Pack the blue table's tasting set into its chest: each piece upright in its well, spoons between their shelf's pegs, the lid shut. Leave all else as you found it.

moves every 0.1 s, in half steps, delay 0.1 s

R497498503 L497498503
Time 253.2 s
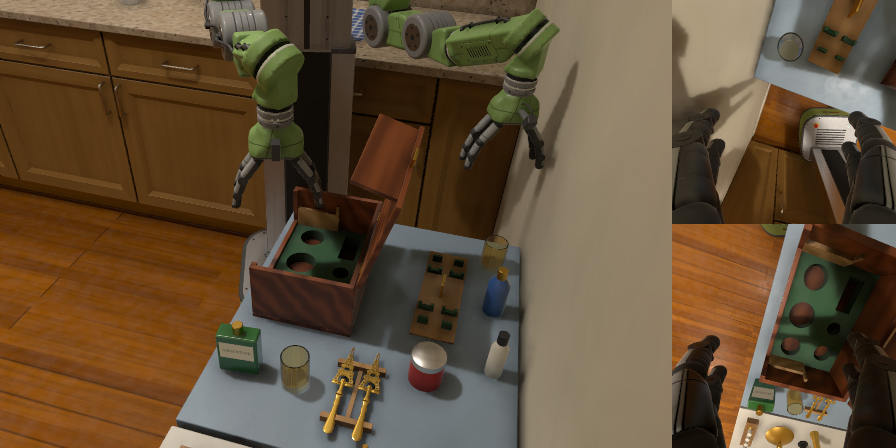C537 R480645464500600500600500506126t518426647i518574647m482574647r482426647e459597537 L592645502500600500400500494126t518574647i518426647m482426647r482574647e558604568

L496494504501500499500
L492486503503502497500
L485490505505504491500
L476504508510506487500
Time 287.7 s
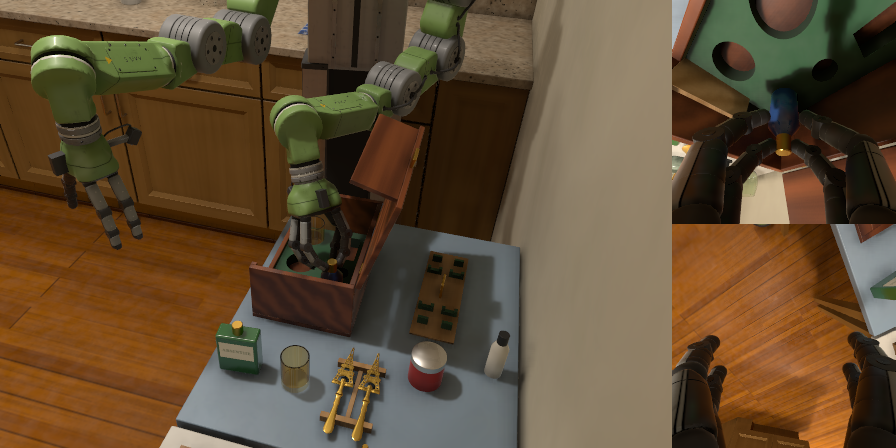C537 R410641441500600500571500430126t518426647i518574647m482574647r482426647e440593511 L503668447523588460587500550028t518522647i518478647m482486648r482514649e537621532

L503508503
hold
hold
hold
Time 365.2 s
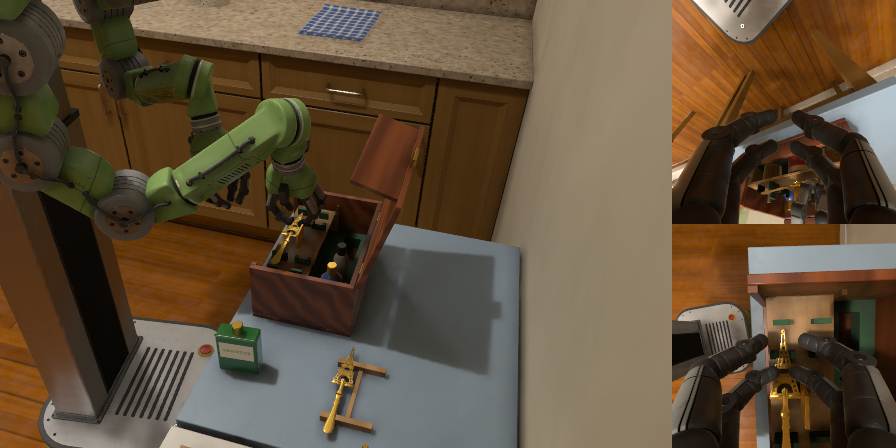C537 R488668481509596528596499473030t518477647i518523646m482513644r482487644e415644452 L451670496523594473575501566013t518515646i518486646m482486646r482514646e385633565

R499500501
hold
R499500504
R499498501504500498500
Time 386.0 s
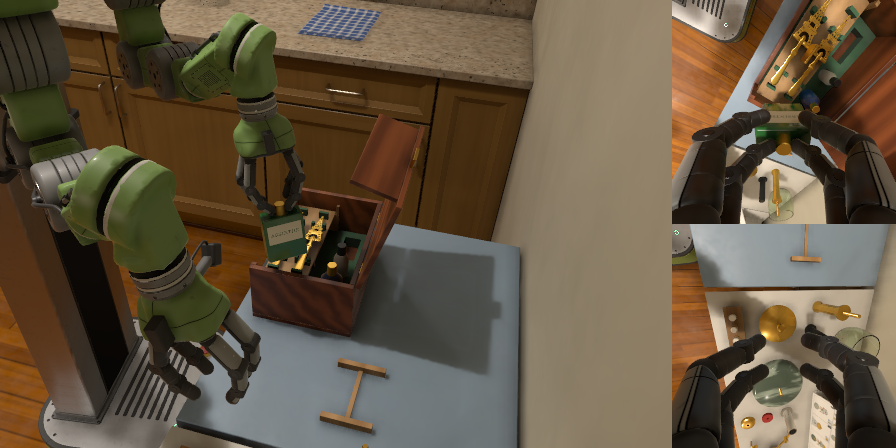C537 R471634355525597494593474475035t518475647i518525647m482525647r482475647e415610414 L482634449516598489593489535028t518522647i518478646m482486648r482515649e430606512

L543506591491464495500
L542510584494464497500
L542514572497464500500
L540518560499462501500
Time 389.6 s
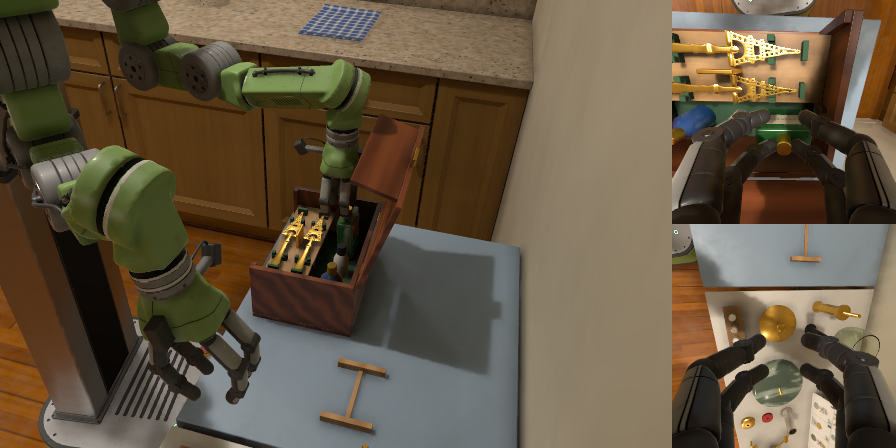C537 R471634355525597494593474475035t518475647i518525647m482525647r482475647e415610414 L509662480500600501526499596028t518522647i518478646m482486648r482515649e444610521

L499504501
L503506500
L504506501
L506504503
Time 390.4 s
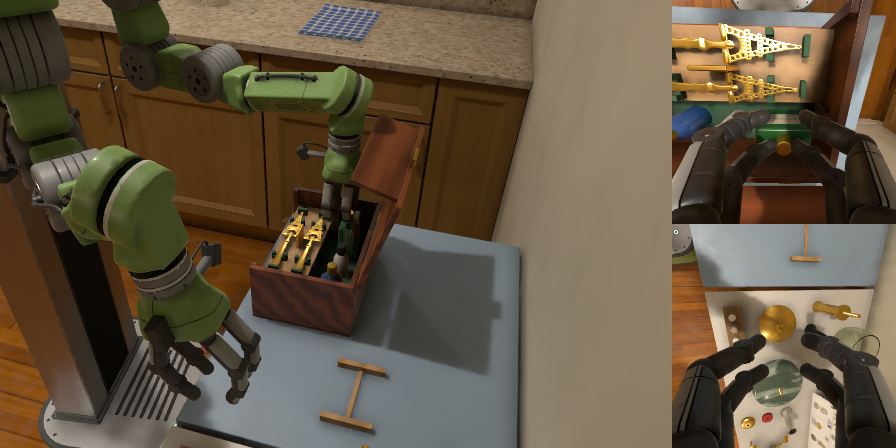C537 R471634355525597494593474475035t518475647i518525647m482525647r482475647e415610414 L510665480500600501526499596028t518522647i518478646m482486648r482515649e445611520

L501506501
L501506501
L499506501
hold
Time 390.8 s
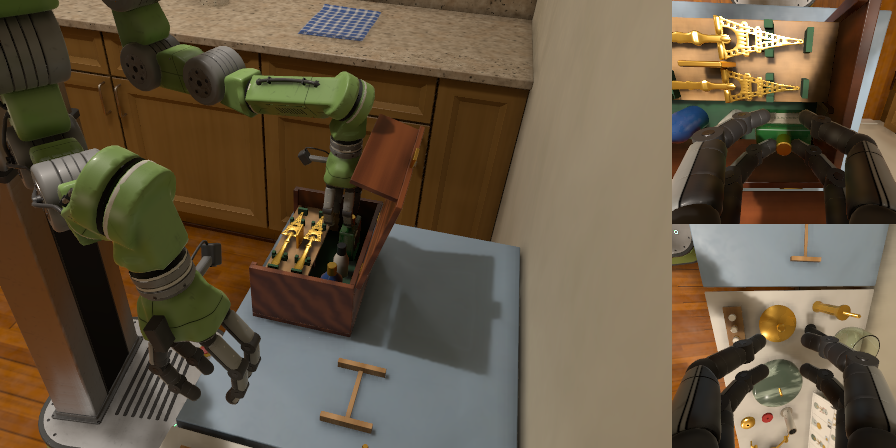C537 R471634355525597494593474475035t518475647i518525647m482525647r482475647e415610414 L511667479500600501526499596028t518522647i518478646m482486648r482515649e445612520

hold
hold
Lm500505498r500495498
L499498501m500502499r500498499
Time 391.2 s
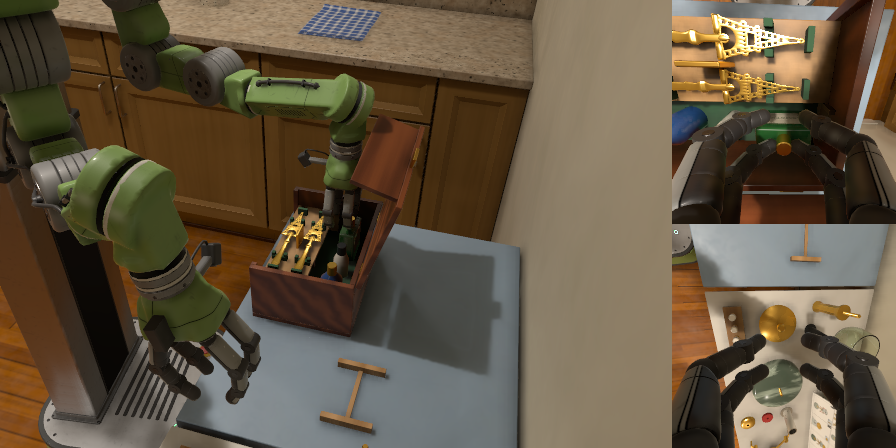C537 R471634355525597494593474475035t518475647i518525647m482525647r482475647e415610414 L511668479500600501526499596028t518522647i518478646m482486648r482515649e445612520

Lm500501500r500499500
Lt500501500i500499500m500499500r500501500
L497494503t500502500i500498500m500499500
L497484506500498500500t500503500i500497500m500498499r500502499
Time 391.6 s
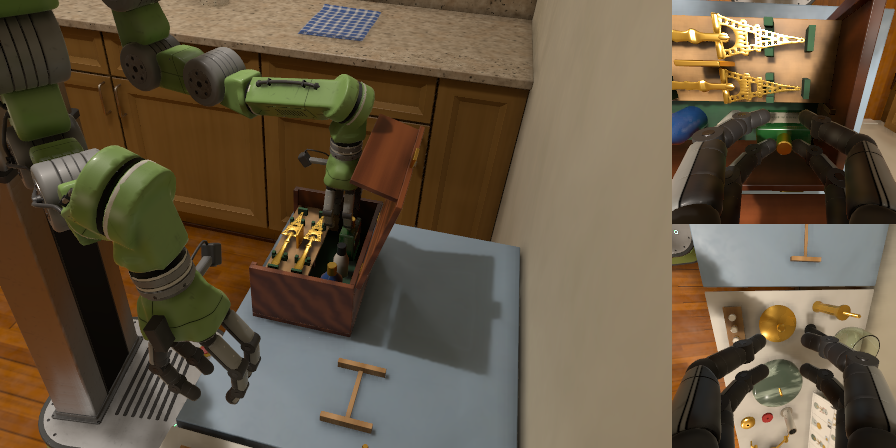C537 R471634355525597494593474475035t518475647i518525647m482525647r482475647e415610414 L511668479500600501526499596028t518522647i518478646m482484649r482516649e445612520

L497474509499496501500t500504500i500496500m500497499r500503499
L498468517499490504500t500504500i500495500m500492499r500508499
L496464524497482506500t500501500i500498500m500491499r500508499
L497466533496474507500t500498500i500501500m500494499r500506499
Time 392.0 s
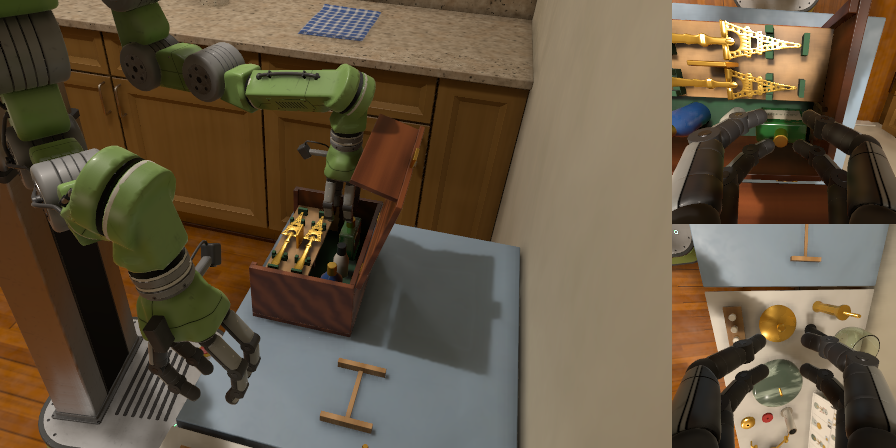C537 R471634355525597494593474475035t518475647i518525647m482525647r482475647e415610414 L510663481499600500523500597036t518526647i518474646m482481648r482519648e445610521

L497472538496470510500
L494478541496468510500r500500499e503486523
L494482544493466510500e501498525
L496484545493466510500i500501500e499502527
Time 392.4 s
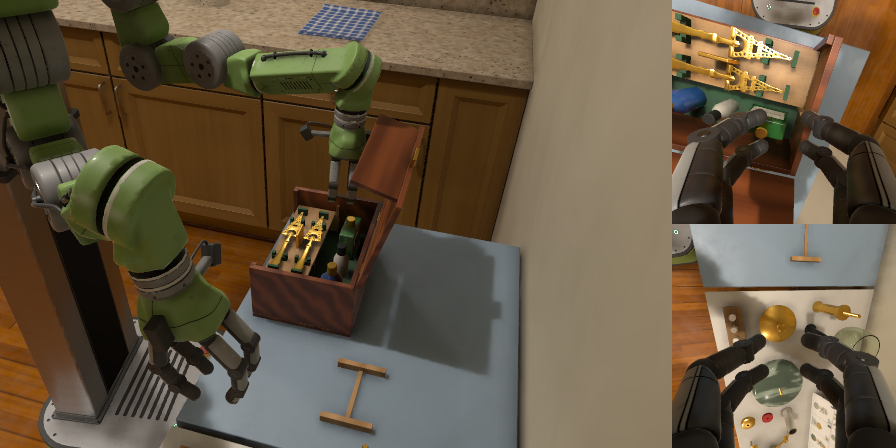C537 R471634355525597494593474475035t518475647i518525647m482525647r482475647e415610414 L510657488494600496501504600033t518524647i518475646m482475647r482525647e445605525

L496484545492466509500e499502527
L500486544492466509500e501500525
L505486544492466509500e505498524
L512482545492466509500e512496522
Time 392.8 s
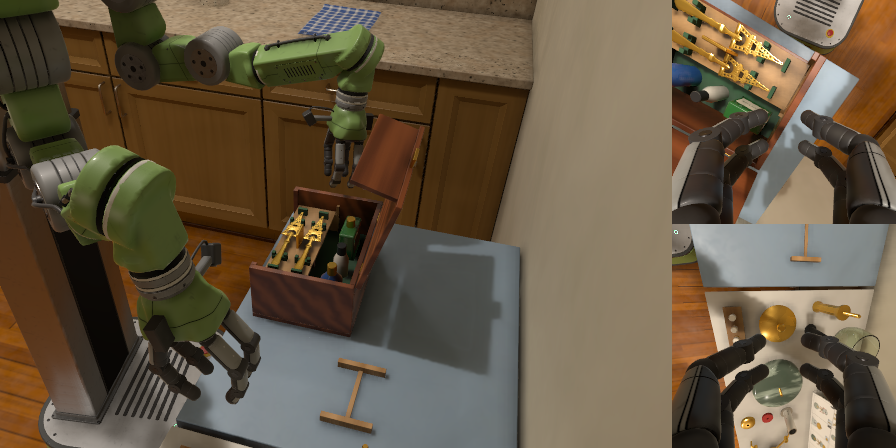C537 R471634355525597494593474475035t518475647i518525647m482525647r482475647e415610414 L509654497489599488475509596033t518524647i518476646m482475647r482524646e444606531

L521478545492464509500e519492521
L535474544493464507500e532486519
L548470543495466509500e544482517
L565464539495468509500e563470515
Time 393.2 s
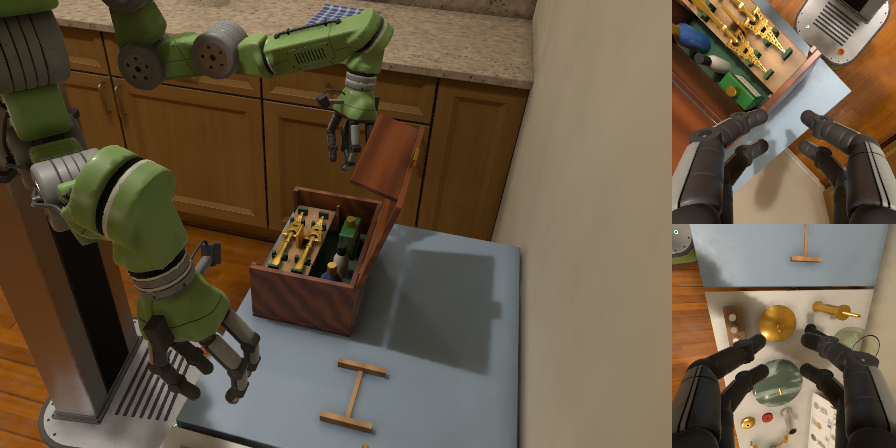C537 R471634355525597494593474475035t518475647i518525647m482525647r482475647e415610414 L514649506488597479450513586032t518524647i518476646m482475647r482524646e448604536

L579458536495470509500e577460515
L587454525495472509500e589454510
L587450513496474510500e594448506
Re501498499 L576442498495474511500e586444502
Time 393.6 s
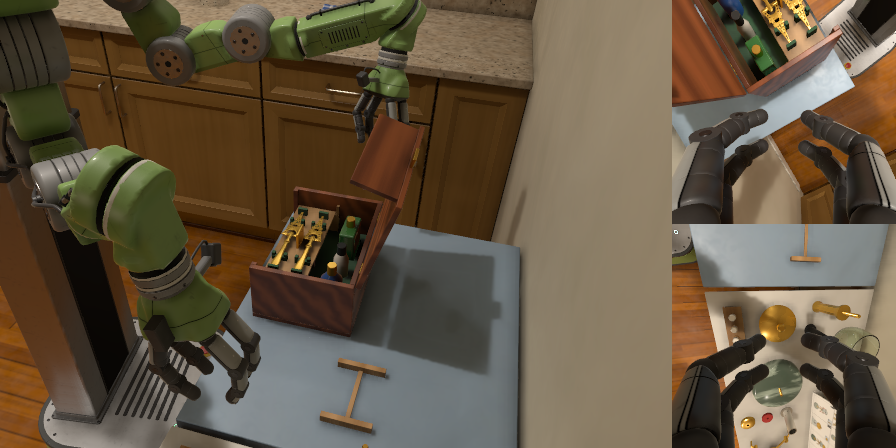C537 R471634355525597494593474475035t518475647i518525647m482525647r482475647e415610414 L530641513485595472431511571032t518524647i518476646m482475647r482524646e464596540

L563436480493472513500e575438497
L544432462492470514500e559438490
L528430447492470514500e543444483
L514432433489470514500e531454479
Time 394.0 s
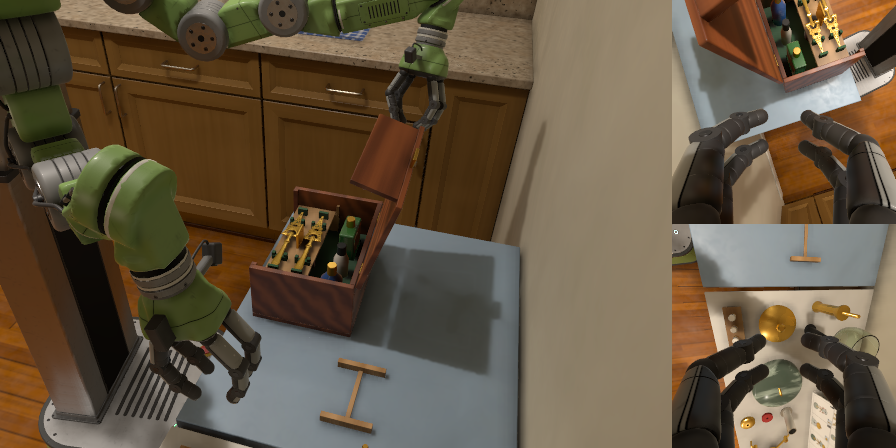C537 R471634355525597494593474475035t518475647i518525647m482525647r482475647e415610414 L545628509481591464417504555032t518524647i518476646m482475647r482524646e480581539

L502432425488472516500e519464477
L492436421485472516500e509474476
L485440417485472516500e499488475
L481450413483474515500
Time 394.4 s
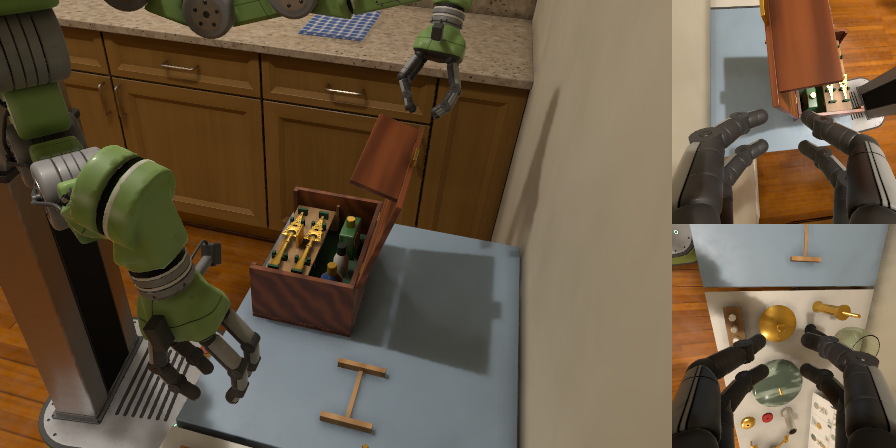C537 R471634355525597494593474475035t518475647i518525647m482525647r482475647e415609414 L547613493478585452407497536032t518524647i518476646m482475647r482524646e485572535

L479460409485476513500
L476478406486478512500
L476494406486480509500
L477514417489486506500e488546466
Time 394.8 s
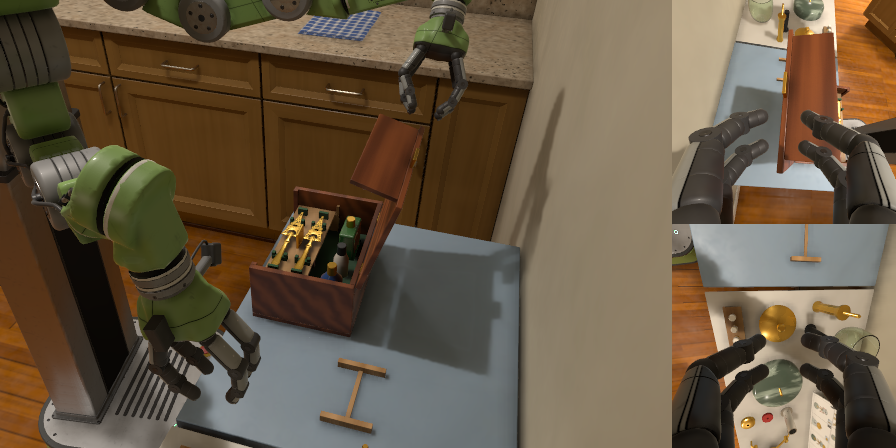C537 R471634355525597494593474475035t518475647i518525647m482525647r482475647e415609414 L543604473480577440402489519032t518524647i518476646m482475647r482524646e482573528

L480526431492492503500
L483530448494494503500
L488526464
L490520479
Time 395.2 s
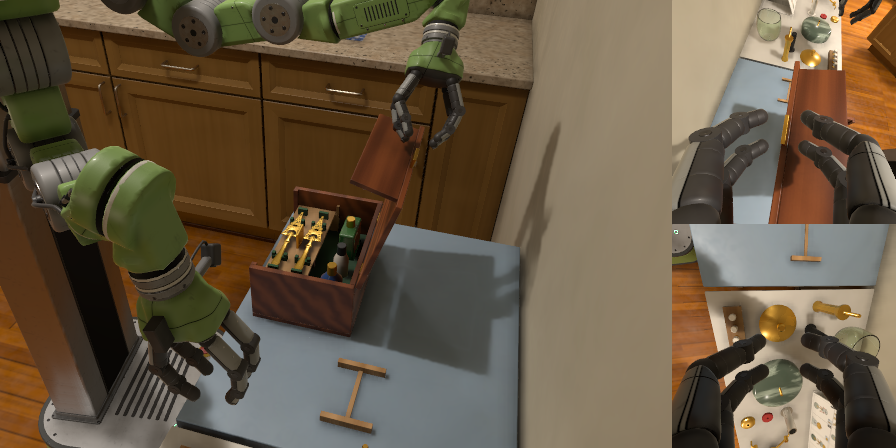C537 R471634355525597494593474475035t518475647i518525647m482525647r482475647e415610414 L540609456482573434402486512032t518524647i518476646m482475647r482524646e479581521

L493512490
L494506497
hold
L496500502
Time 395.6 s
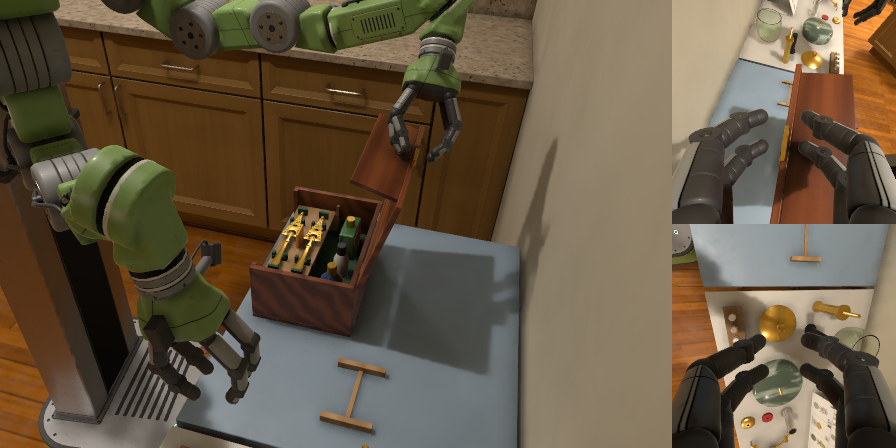C537 R471634355525597494593474475035t518475647i518525647m482525647r482475647e415610414 L539612452482573434402486511032t518524647i518476646m482475647r482524646e479584520

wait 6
Lr500501501
hold
hold
Lm500509500r500501500
Lm500516495
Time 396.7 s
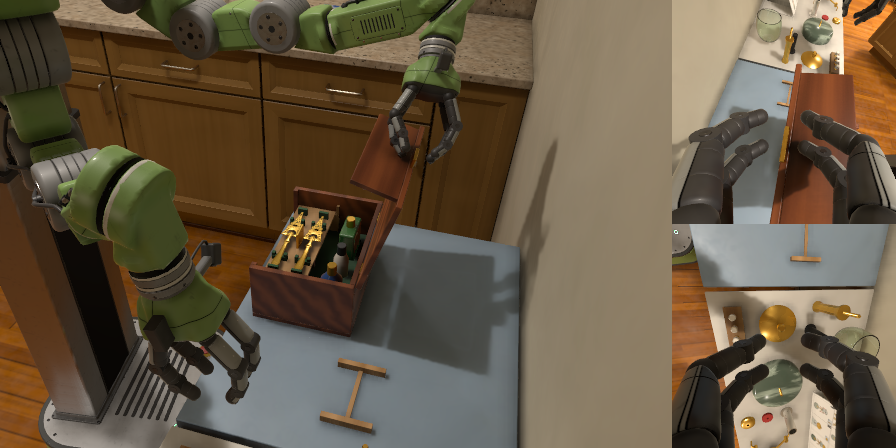C537 R471634355525597494593474475035t518475647i518525647m482525647r482475647e415610414 L539613452482573433402486511032t518524647i518476646m482475647r482524647e479584520

Lr500493501
Lm500515494r500489499
Lm500514493
Lm500514493
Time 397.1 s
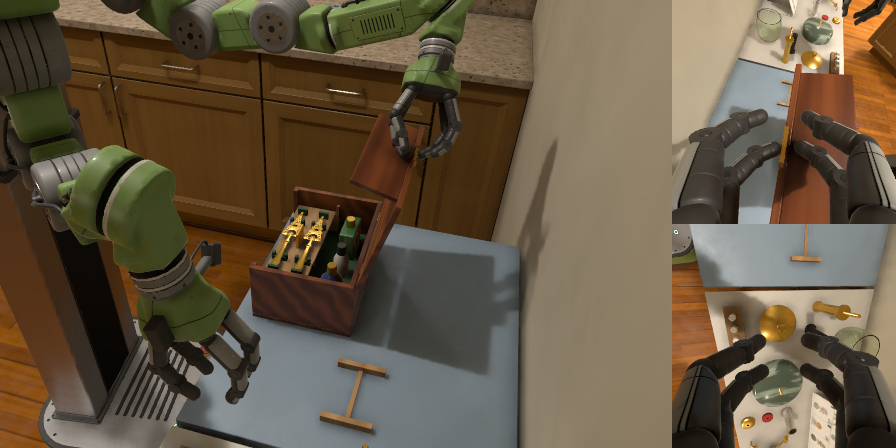C537 R471634355525597494593474475035t518475647i518525647m482525647r482475647e415610414 L539613452482573434402486511032t518524647i518476646m482491642r482517647e479584520

Lm500514492
Lm500513492r500497499
Lm500513492
Lm500513491
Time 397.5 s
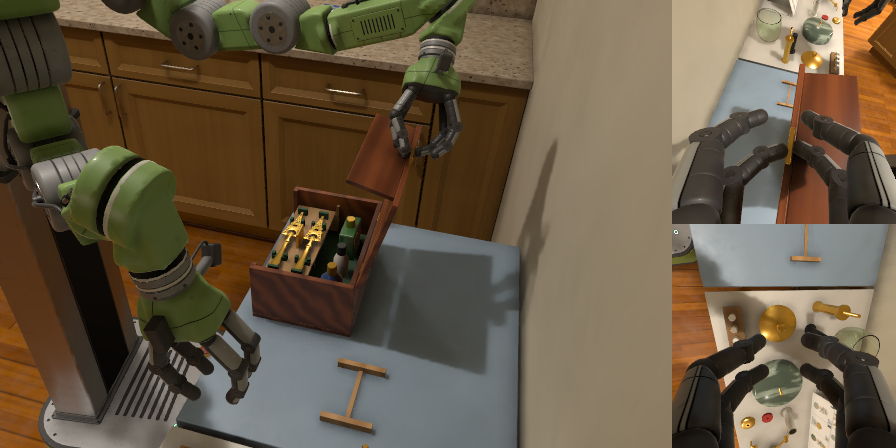C537 R471634355525597494593474475035t518475647i518525647m482525647r482475647e415610414 L539613452482573434402486511032t518524647i518476646m482498639r482517647e479584520

Lm500513491
Lm500512492r500494499
L494498503499500499500
L486496506497500494500
L476492511495502490500
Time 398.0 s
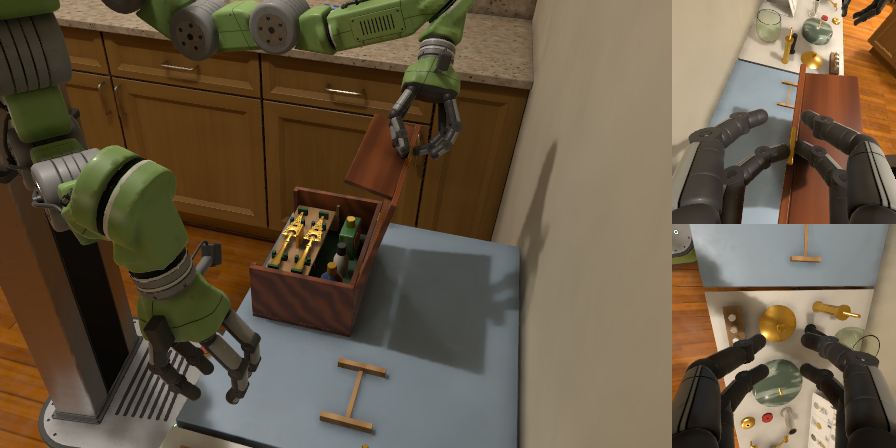C537 R471634355525597494593474475035t518475647i518525647m482525647r482475647e415610414 L539613452483572433402487512032t518524647i518476646m482500638r482519647e478585520

L462490514495502485500
L449490515494504480500
L435490522491506475500
L427494525489506471500
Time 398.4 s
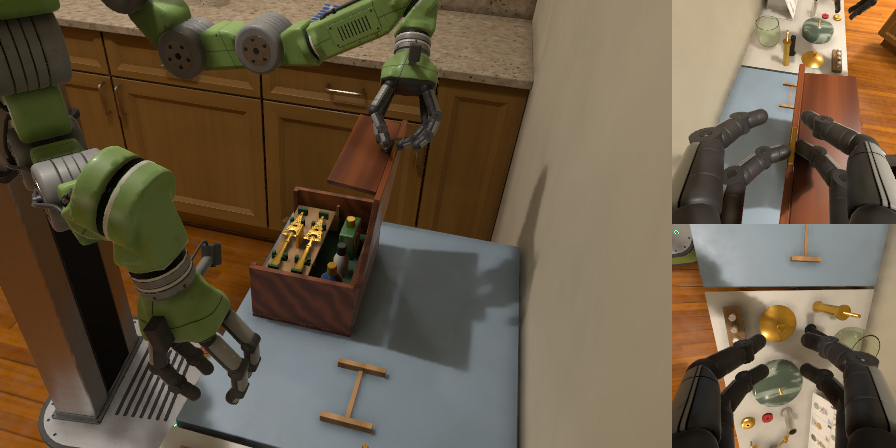C537 R471634355525597494593474475035t518475647i518525647m482525647r482475647e415610414 L530611455491571430401501514032t518524647i518476646m482500638r482519647e471595522

L421500525492508468500
L420506526492508468500
L420512526491508466500
L421518525491510466500
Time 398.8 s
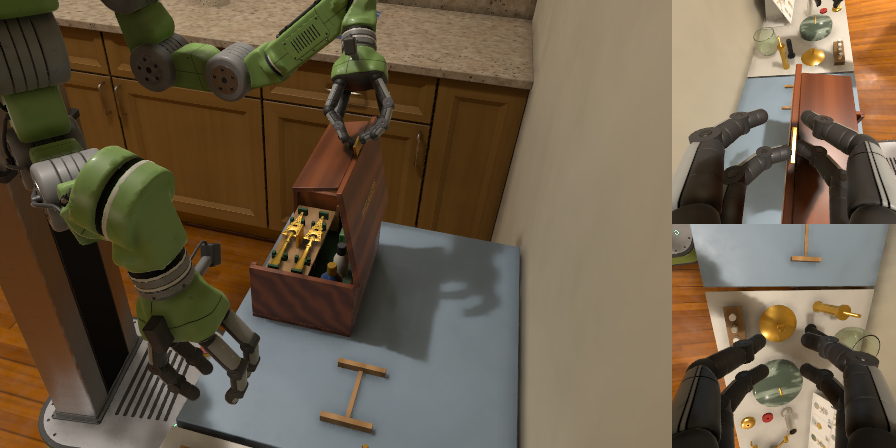C537 R471634355525597494593474475035t518475647i518525647m482525647r482475647e415609414 L514611459506567426405527517032t518524647i518476646m482502637r482520648e454613527

L423524526493510466500
L426530523493508466500
L428536523493508466500
L430542522493508466500
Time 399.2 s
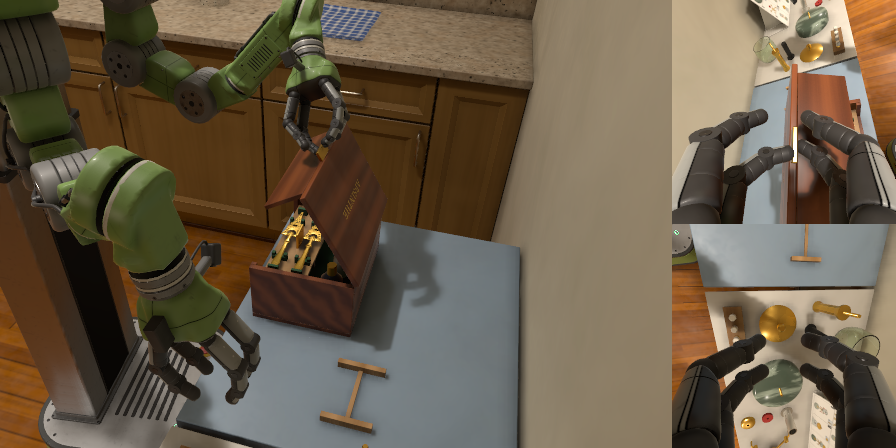C537 R471634355525597494593474475035t518475647i518525647m482525647r482475647e415610414 L498617463518560422416551520032t518524647i518476646m482504636r482521648e436629533

L433548522495506465500
L437554520495506465500
L443556520495506465500
L447560518495506465500
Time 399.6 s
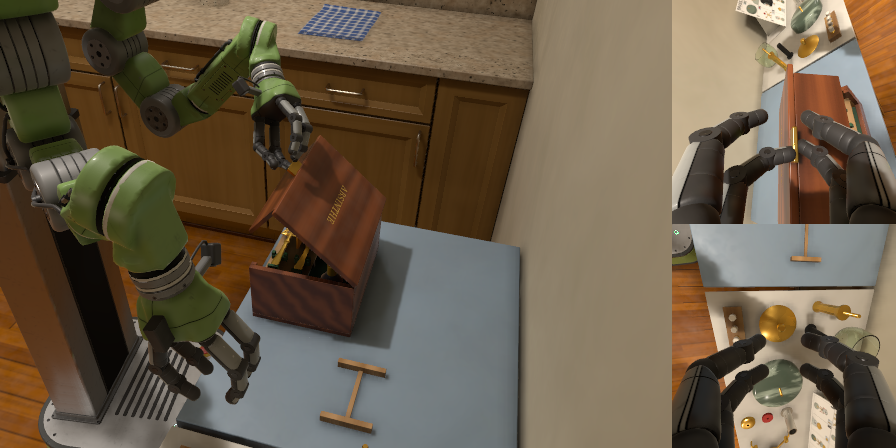C537 R471634355525597494593474475035t518475647i518525647m482525647r482475647e415610414 L484627467530550419434572521032t518524647i518476646m482505635r482522649e414643542

L451566517495506465500
L457570514495504465500
L464568512496502466500
L468566511496502466500
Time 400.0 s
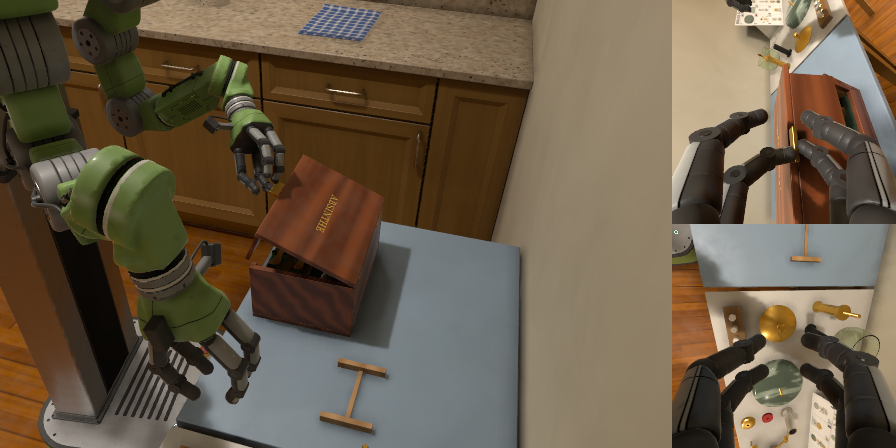C537 R471634355525597494593474475035t518475647i518525647m482525647r482475647e415610414 L475642469539539417456587520032t518524647i518476646m482506634r482522649e390649553

L475560509498502470500
L482552508498502476500
L489540506497502480500m500506496
L492530506497500486500m500507495
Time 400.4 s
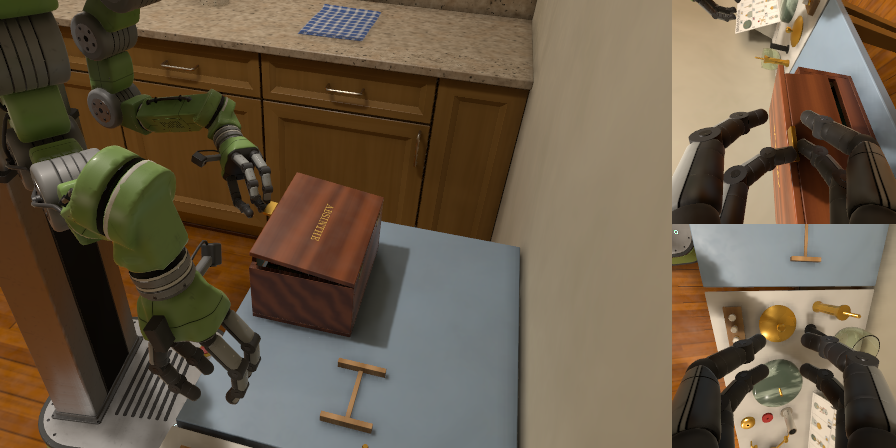C537 R471634355525597494593474475035t518475647i518525647m482525647r482475647e416610414 L471654471545529415475595520032t518524647i518476646m482506634r482522649e377649561

L493522504498500490500m500508494
L496518504498500493500m500509493
L497512503500500494500
L497510503500500494500m500509493
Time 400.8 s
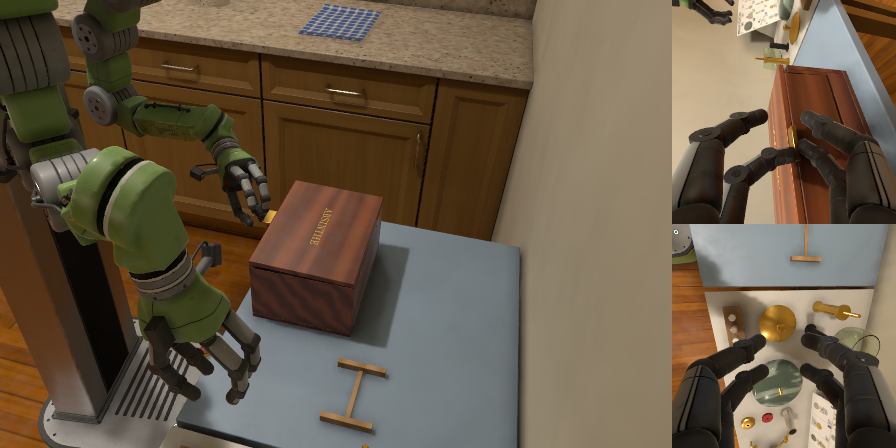C537 R471634355525597494593474475035t518475647i518525647m482525647r482475647e416610414 L470659471547525415483597519032t518524647i518476646m482508633r482523649e374649564

L497508503498500496500
L497506503
L497508503500500497500
L497510503
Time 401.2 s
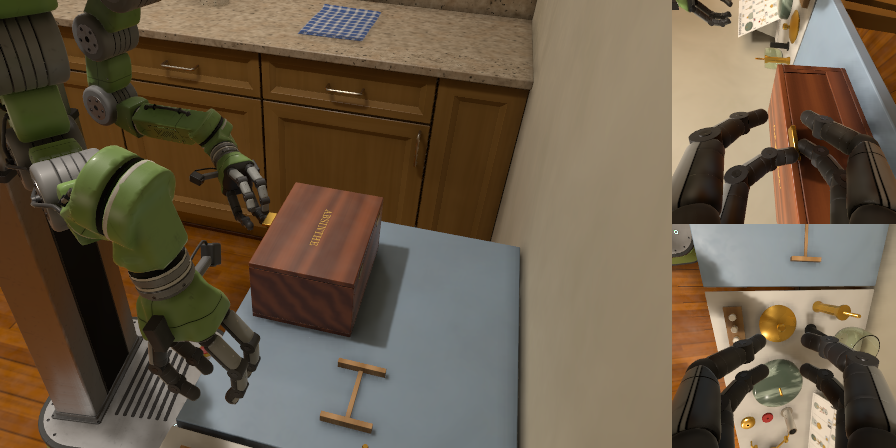C537 R471634355525597494593474475035t518475647i518525647m482525647r482475647e416610414 L470660471548523415486597518032t518524647i518476646m482507633r482523649e374649564

L497512503500500500500r500490497
L499512501500500500500m500510492r500491497
L499514501m500511492r500493498
L499514501499500501500
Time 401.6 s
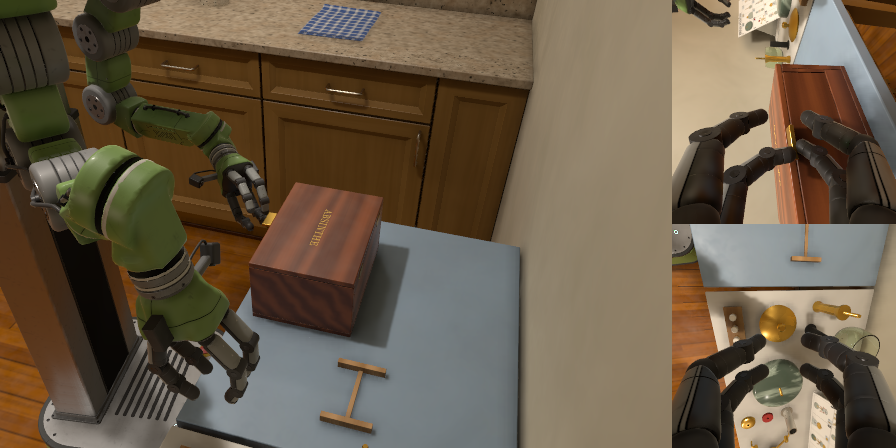C537 R471634355525597494593474475035t518475647i518525647m482525647r482475647e416610414 L469661471549522415489598519032t518524647i518476646m482505634r482521648e373649565

L499516501499502501500
L500516500500502500500
L500516500
L500518497
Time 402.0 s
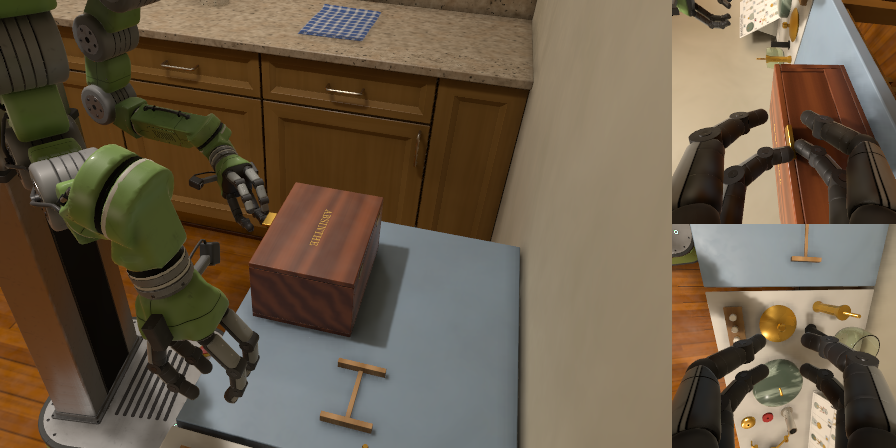C537 R471634355526597494593474475035t518475647i518525647m482525647r482475647e416610414 L469661472549520415491598518032t518524647i518476646m482503635r482519648e373649565

Lr500496499
hold
Lr500497499
hold
Lm500509495r500498499
L500516497m500503499r500499500
L497516500t500501500i500499500m500500501r500501500
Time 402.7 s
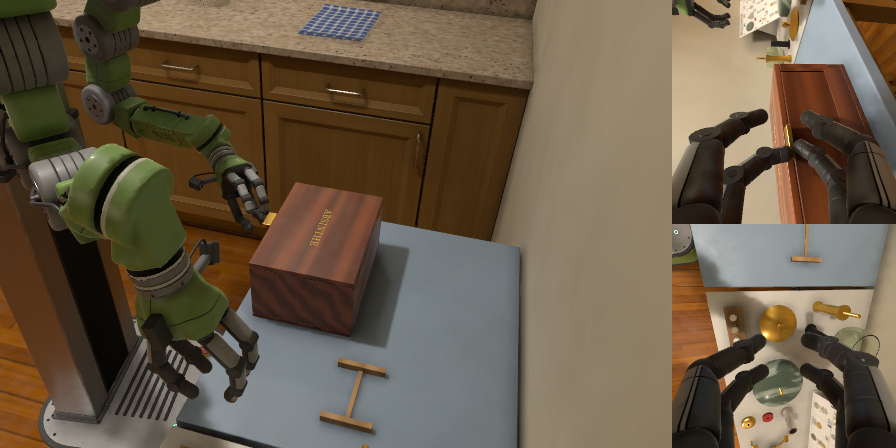C537 R470634355526596494593474475035t518475647i518525647m482525647r482475647e416610414 L469662472549520415491598518032t518524647i518476646m482502635r482519648e373649565

L490512505t500502500i500498500m500501500r500502500
L482504510t500503500i500497500m500501499r500503500
L467494524t500503500i500497500m500502497r500504500
L453480535m500491503r500506500
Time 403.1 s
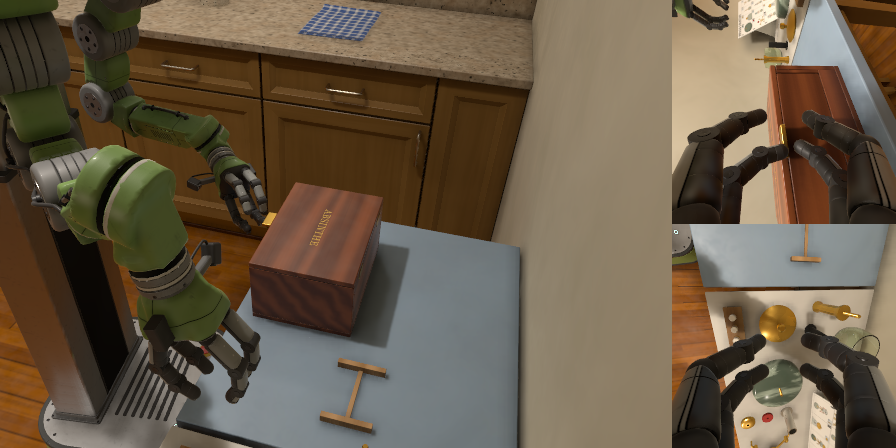C537 R471634355525597494593474475035t518475647i518525647m482525647r482475647e416610414 L467663473549521415490598519036t518526647i518474646m482499637r482520648e371647566

L443472543t500499500i500499500m500482508r500506499
L442468544499500499500i500502500m500480509r500504499
L450470538m500484507
L461474529m500490503
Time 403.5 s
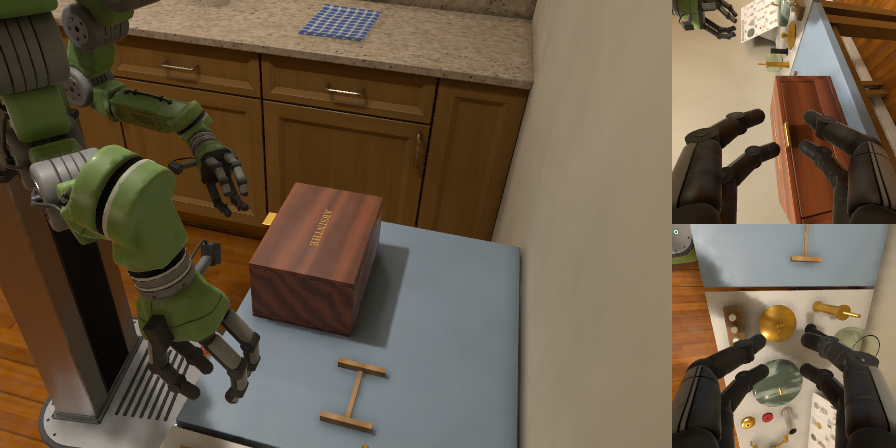C537 R471634355525597494593474475035t518475647i518525647m482525647r482475647e416610414 L456658481549521415490598519038t518527647i518473646m482486643r482526647e358639571

L476480519m500494502
L486488512r500499500
L492494506
hold
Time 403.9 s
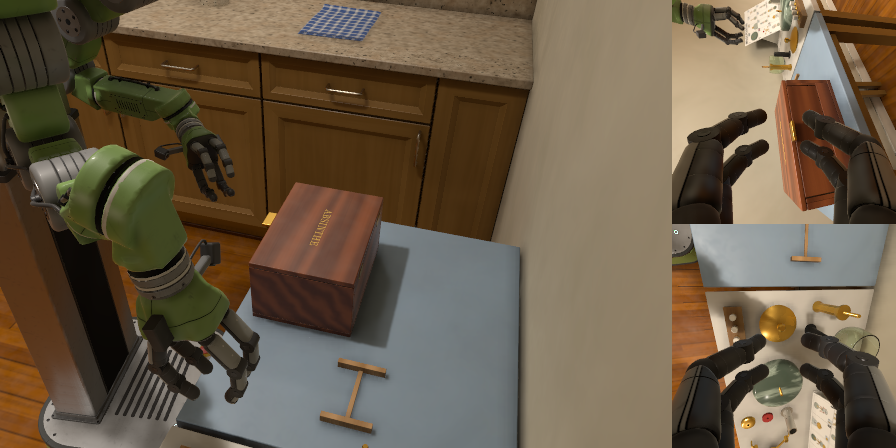C537 R471634355525597494593474475035t518475647i518525647m482525647r482475647e416610414 L450653486549521415490598518036t518526647i518474646m482475646r482526647e349632570

hold
hold
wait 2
L501502501
hold
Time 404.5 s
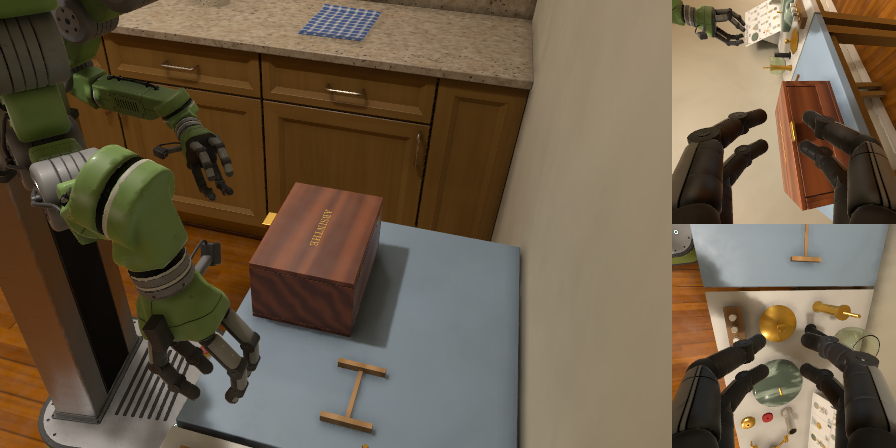C537 R471634355525597494593474475035t518475647i518525647m482525647r482475647e416610414 L449653486549521415490598518035t518526647i518475646m482475647r482525647e349632570

hold
L500500500
hold
hold
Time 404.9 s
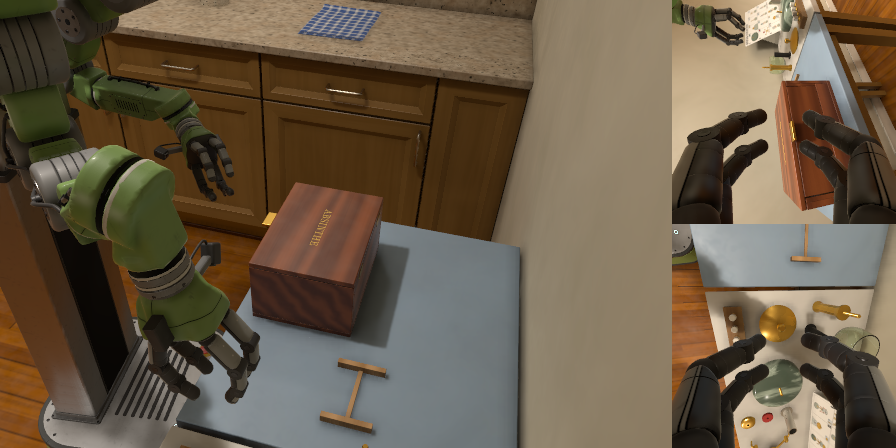C537 R471634355525597494593474475035t518475647i518525647m482525647r482475647e416610414 L450654486549521415490598518035t518526647i518475646m482475647r482525647e349633570

hold
hold
hold
hold
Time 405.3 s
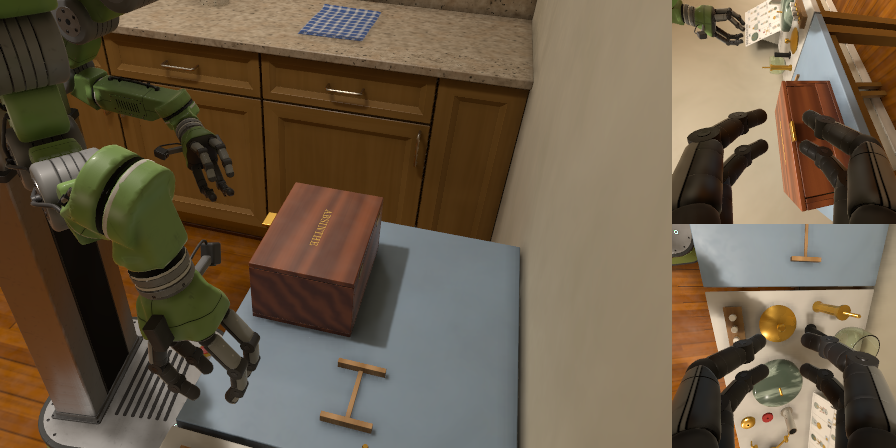C537 R471634355525597494593474475035t518475647i518525647m482525647r482475647e416610414 L450654486549521415490598518035t518526647i518475646m482475647r482525647e349633570

hold
hold
hold
hold
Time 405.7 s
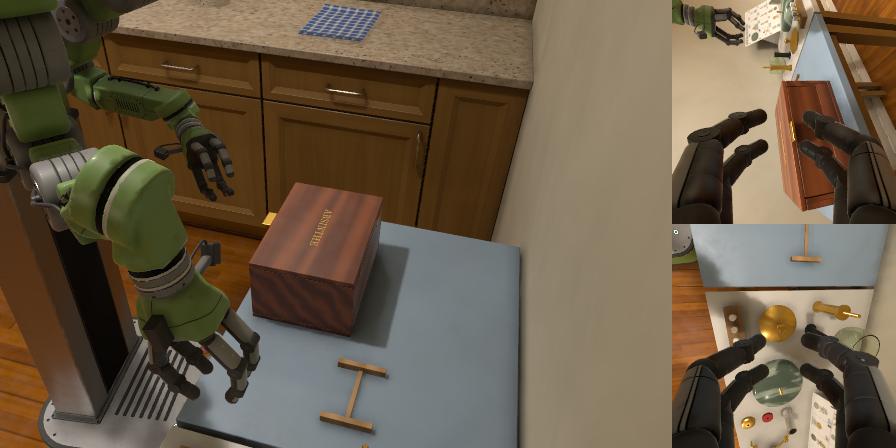C537 R471634355525597494593474475035t518475647i518525647m482525647r482475647e416610414 L450654486549521415490598518035t518526647i518475646m482475647r482525647e349633570

done
